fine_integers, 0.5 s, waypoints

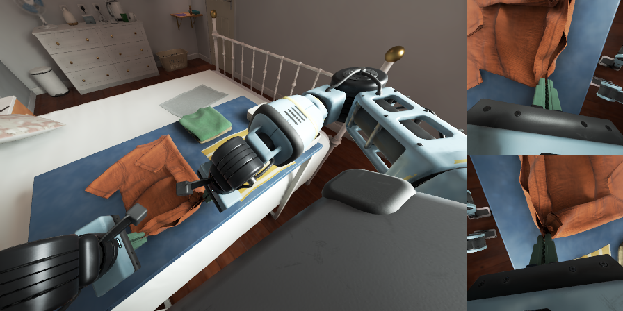R 413 -85 828, 32 25 -92, 94 7 34, 3. L 399 100 829, 35 -18 -92, -94 -9 -34, 3. Base. Head -31 49. Camera 204 -41 1234, 56 -34 -75, -52 -85 0
41316,-8541,82849,20019,22420,6183,292,39902,9979,82851,-21681,20398,-5868,301,0,0,0,-5492,8496

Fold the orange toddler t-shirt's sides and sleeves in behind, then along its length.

41183,-8520,82535,20020,22432,6263,343,39688,9955,82438,-21632,20358,-5905,346,0,0,0,-5470,8490
